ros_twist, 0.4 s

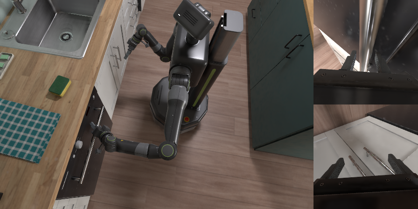R 463 -97 621, 42 51 -75, 0 83 56, 110. L 517 484 679, 68 -52 -52, 61 0 79, 47. Camera 161 771 1795, 2 -40 -92, -99 -16 5

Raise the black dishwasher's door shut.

right_twist: {linear: {x: -0.001, y: 0.001, z: 0.000}, angular: {x: 0.00, y: 0.00, z: 0.00}}
right_gripper: {position: 0.110}
left_twist: {linear: {x: -0.125, y: 0.077, z: 0.039}, angular: {x: -0.12, y: 0.00, z: -0.15}}
left_gripper: {position: 0.096}
